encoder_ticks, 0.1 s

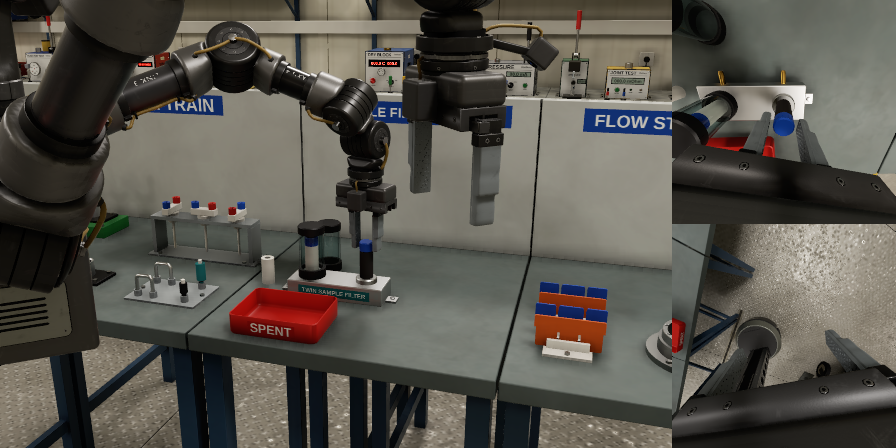R joints -22 147 29 90 -83 51 120, 467 -427 399, 0 0 -100, 0 -100 0, 110. L joints 112 10 -137 68 -56 35 -174, 652 209 117, 1 -1 -100, 59 -81 1, 36. Torso joints 755. Base. Camera 126 -1021 591, 33 89 -31, 93 -36 -2
1799,3718,2383,3077,1107,2627,3417,110,3317,2162,489,2822,1415,2445,71,36,755,0,0,2048

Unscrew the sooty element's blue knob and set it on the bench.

1799,3718,2383,3076,1107,2627,3417,110,3318,2160,485,2821,1418,2447,73,14,755,0,0,2048
